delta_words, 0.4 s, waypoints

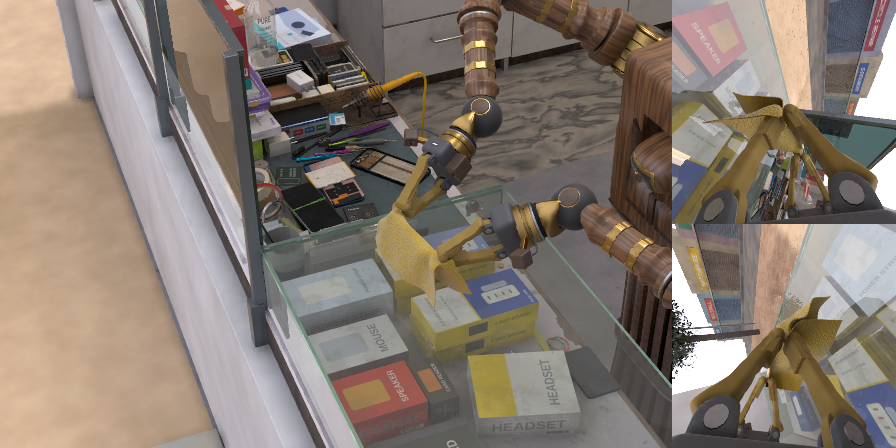R 65 1113 1498, -64 40 -65, 39 90 17, 2. L 121 1113 1365, -92 40 -3, -39 -91 -17, 1. Camera 1365, -3 61 79, 100 5 0

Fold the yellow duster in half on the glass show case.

R right 66 down 2 away 29 tipaway 9 tipright 20 close 2 L right 66 down 1 away 29 tipaway 9 tipright 19 close 1
